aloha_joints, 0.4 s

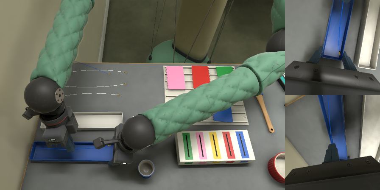R joints 58 -8 -47 38 43 -69 81, 1016 180 924, 20 30 -93, -72 -60 -35, 0. L joints 42 33 -46 72 62 -66 -30, 936 274 868, 26 -33 -91, -78 -63 0, 60. Torso joints 884. Camera 1029 471 1590, -38 -31 -87, -64 77 1
[0.737, 0.580, -0.808, 1.258, 1.080, -1.150, -0.519, 0.54, 1.012, -0.134, -0.820, 0.663, 0.758, -1.198, 1.409, 0.00, 0.884]

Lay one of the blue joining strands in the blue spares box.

[0.737, 0.580, -0.808, 1.259, 1.080, -1.150, -0.518, 0.51, 1.010, -0.177, -0.804, 0.530, 0.760, -1.109, 1.343, 0.02, 0.884]
